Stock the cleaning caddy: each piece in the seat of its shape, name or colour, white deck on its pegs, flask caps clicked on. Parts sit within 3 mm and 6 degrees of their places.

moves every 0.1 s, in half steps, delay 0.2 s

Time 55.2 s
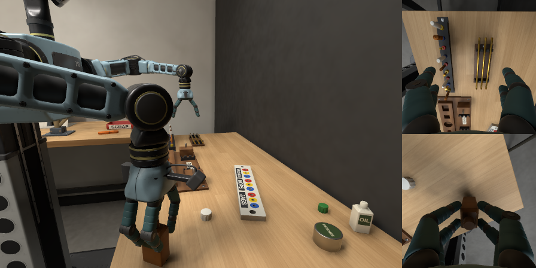C514 R480565321500600500469500405025t519480631i519521631m481520631r481479631e411491293 L481542510500600500599500517112t519566631i519434631m481434631r481566631e408478533

R498490500r500520492
R498472500i500481493
R498440502t500511496
R496404503r500519493
R494382523500506500500
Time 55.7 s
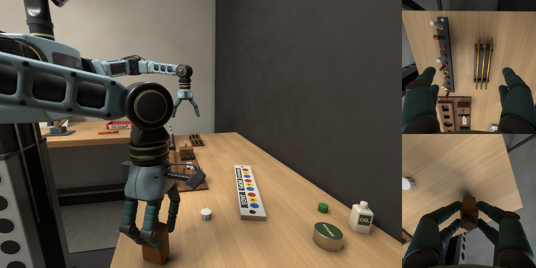C514 R480563321500600500469500405023t519481630i519520631m481520631r481479631e410491293 L481542510500600500599500517112t519566631i519434631m481434631r481566631e408478533

R490378557500514502500
R486402598500524502500
R482440634500532502500e555480520
R480474654500538500500e570476528
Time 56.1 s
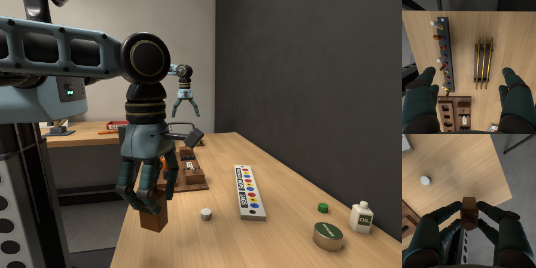C514 R479544326501600500464500407023t519481630i519520631m481520631r481479631e411489293 L481542510500600500599500517112t519566631i519434631m481434631r481566631e408478532

R476492665500540502500e584472537
R476498667500540502500e594470548
R474498668500540502500
R474498668500542500500
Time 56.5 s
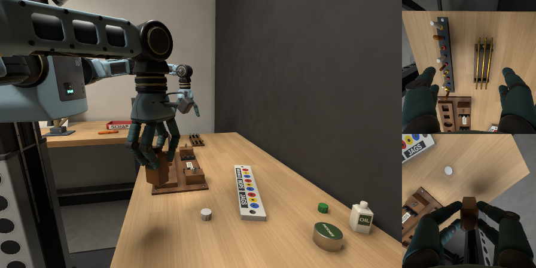C514 R476540351500600500445500416023t519481630i519520631m481520631r481479631e424485298 L481542510500600500599500517112t519566631i519434631m481434631r481566631e408477532

R474500668502542500500
R474500669502542500500
R474500669502542500500e598478622
R474500669502542500500e588478632
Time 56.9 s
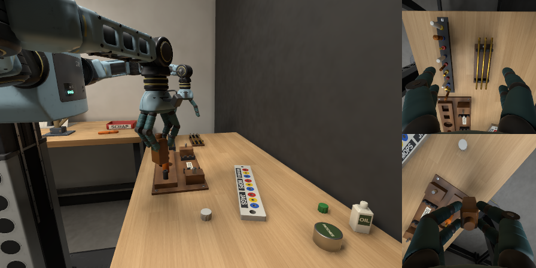C514 R472539379500600499427500432023t519481630i519520631m481520631r481479631e441481313 L481542510500600500599500517112t519566631i519434631m481434631r481566631e408477533

R474500668502542500500e575482641
R474498668502542500500e561484651
R474498668502542500500
R476504667504540499500
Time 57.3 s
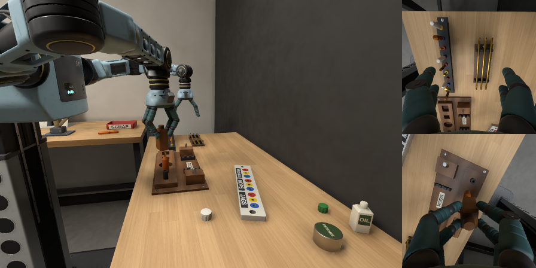C514 R468539407500600499413499451023t519481630i519520631m481520631r481479631e455477336 L481542510500600500599500517112t519566631i519434631m481434631r481566631e408477533

R476514665504540499500
R478542642504534499500
R483576605502526498500
R489594563502516498500
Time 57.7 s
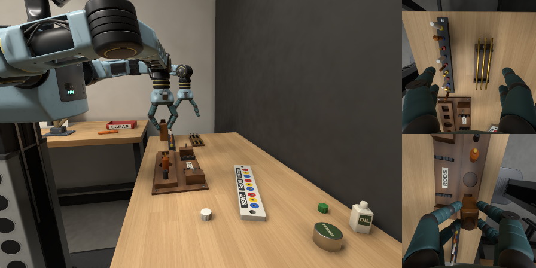C514 R465541435500600499404499473023t519481630i519520631m481520631r481479631e459478362 L481542510500600500599500517112t519566631i519434631m481434631r481566631e408477533

R493586528
R496560509
R496532501504502499500
hold
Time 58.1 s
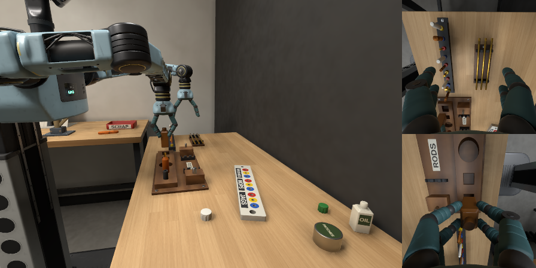C514 R463555446500600499402500482023t519481630i519520631m481520631r481479631e458485371 L481542510500600500599500517112t519566631i519434631m481434631r481566631e408477533

hold
hold
hold
R501504496500496500500
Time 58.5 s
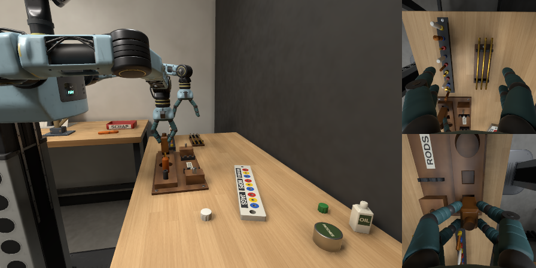C514 R463558446500600500402500483023t519481630i519520631m481520631r481479631e459486371 L481542510500600500599500517112t519566631i519434631m481434631r481566631e408477533

R501508496500492500500
R501512496
R500512498
R498514498
R498512498
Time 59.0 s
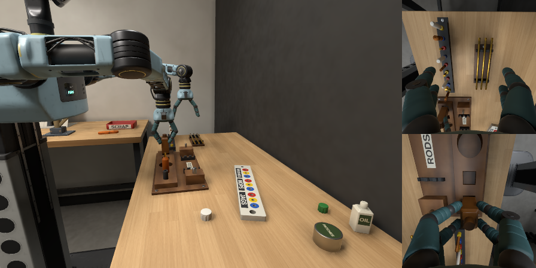C514 R463559446500600500402500479023t519481630i519520631m481520631r481479631e459487371 L481542510500600500599500517112t519566631i519434631m481434631r481566631e408478533

R497510496
hold
hold
R498498498
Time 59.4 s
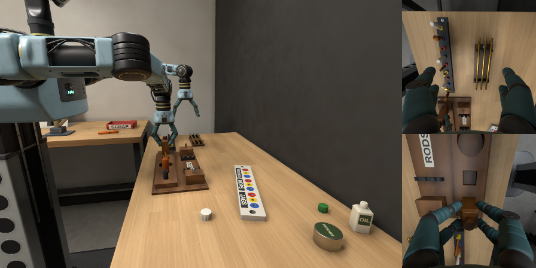C514 R463561446500600500402500479023t519481630i519520631m481520631r481479631e459488371 L481542510500600500599500517112t519566631i519434631m481434631r481566631e408478533

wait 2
R500506498t500505498i500490497m500490497r500510497
R500514498t500499500i500501500m500499500r500499500
R497514496t500498500i500502500m500502500r500498500
R498506498t500496500i500504500m500504500r500496500
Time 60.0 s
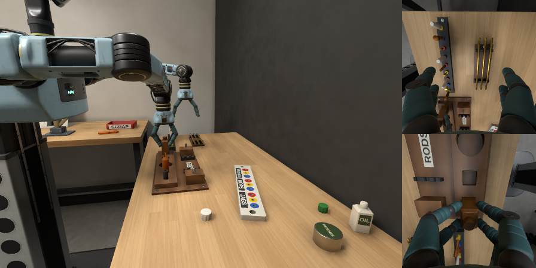C514 R463562446500600500402500479024t519481630i519521631m481520631r481479631e459488372 L481542510500600500599500517112t519566631i519434631m481434631r481566631e408478533

R498486498t500490500i500510500m500511500r500490500
R498466498t500488500i500512500m500512500r500488500
R499442494i500508500m500509500r500492500
R503430485
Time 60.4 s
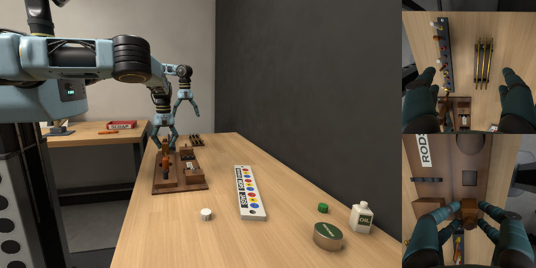C514 R463561446500600500402500479042t519471631i519529631m481529631r481471631e459488372 L481542510500600500599500517112t519566631i519434631m481434631r481566631e408477533

R519436448502500500500
R535452406504500501500t500500501
R551474369506500501500
R558488351509498502500
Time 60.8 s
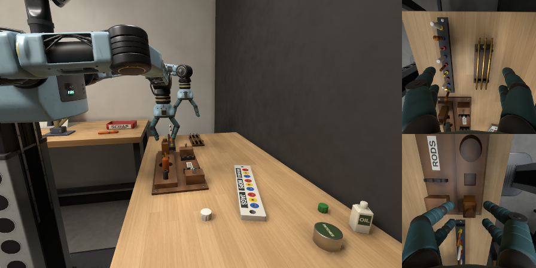C514 R465552442500600501402500479050t519467630i519533631m481533631r481467631e459482363 L481542510500600500599500517112t519566631i519434631m481434631r481566631e408478533

R561496344509498502500
R560498342507498503500e465504364
R560500342506500501500e454502374
R562500342506500501500
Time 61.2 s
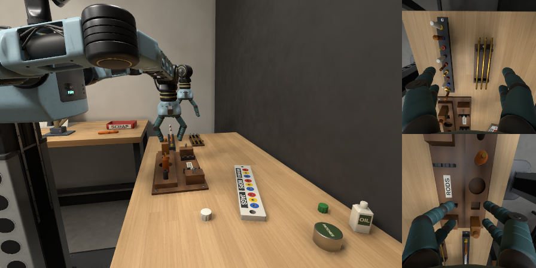C514 R475549418499600506402501479050t519467631i519533631m481533631r481467631e456482338 L481542510500600500599500517112t519566631i519434631m481434631r481566631e408477533

R562502342506500501500
R562500342506500501500
R562502342506500501500
R560502342506498501500
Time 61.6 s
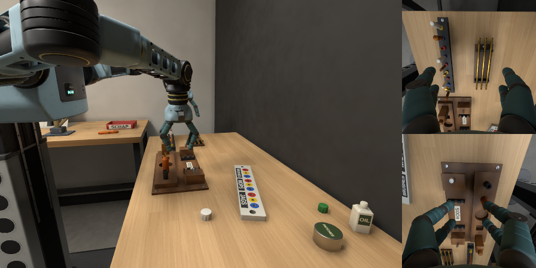C514 R486549392498599511402501478050t519467631i519533631m481533631r481467631e447484319 L481542510500600500599500517112t519566631i519434631m481434631r481566631e408478533

R561510344506498501500
R556526353506500501500
R546560384504500501500
R530590421502500500500e500524498
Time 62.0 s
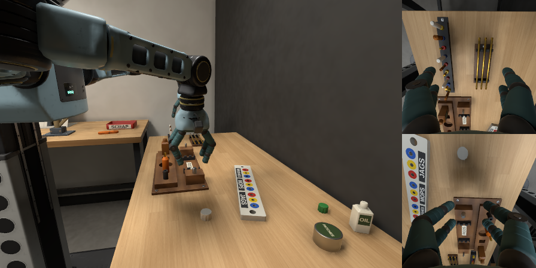C514 R497550366497599515403500478050t519467631i519533631m481533631r481467631e439487309 L481542510500600500599500517112t519566631i519434631m481434631r481566631e408478533

R514594457
R505576481
R499546494
hold
